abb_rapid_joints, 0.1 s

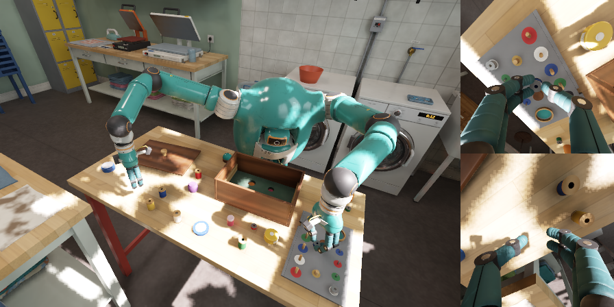R joints 100 120 -89 98 108 -76 -36, 377 -577 75, 1 2 -100, 83 56 2, 30, tips 0 -24 145, 12 23 147, -12 23 147. L joints 126 35 -95 60 -72 82 -106, 624 47 80, 3 1 -100, -91 -42 -3, 9, tips 0 14 145, 12 -12 147, -12 -12 147. Torso joints 393. Base. Camera 1020 -230 679, -81 2 -58, 0 100 3
T_ROB_R: MoveAbsJ [100.2,120.2,-89.2,98.0,108.4,-75.9,-36.1], vmax, fine, tool0;
T_ROB_R: g_MoveTo 30.0;
T_ROB_R: Set_thumb [0.0,-24.4,145.3];
T_ROB_R: Set_index [11.5,22.6,146.8];
T_ROB_R: Set_middle [-11.5,22.6,146.8];
T_ROB_L: MoveAbsJ [125.6,35.2,-95.1,60.1,-71.5,81.6,-106.0], vmax, fine, tool0;
T_ROB_L: g_MoveTo 9.2;
T_ROB_L: Set_thumb [0.0,14.4,145.0];
T_ROB_L: Set_index [11.5,-12.0,146.7];
T_ROB_L: Set_middle [-11.5,-11.9,146.7];
Set_torso [393.1];
Set_base [0.0,0.0,0.0];

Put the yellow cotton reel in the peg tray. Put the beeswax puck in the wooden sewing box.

T_ROB_R: MoveAbsJ [100.2,120.3,-89.3,98.1,108.4,-75.7,-36.2], vmax, fine, tool0;
T_ROB_R: g_MoveTo 30.4;
T_ROB_R: Set_thumb [0.0,-24.6,145.3];
T_ROB_R: Set_index [11.5,22.3,146.2];
T_ROB_R: Set_middle [-11.5,22.3,146.2];
T_ROB_L: MoveAbsJ [125.6,35.1,-95.1,60.0,-71.5,81.7,-106.0], vmax, fine, tool0;
T_ROB_L: g_MoveTo 0.0;
T_ROB_L: Set_thumb [0.0,4.4,140.3];
T_ROB_L: Set_index [11.5,-3.6,143.2];
T_ROB_L: Set_middle [-11.5,-3.7,143.7];
Set_base [0.0,11.5,3.7];
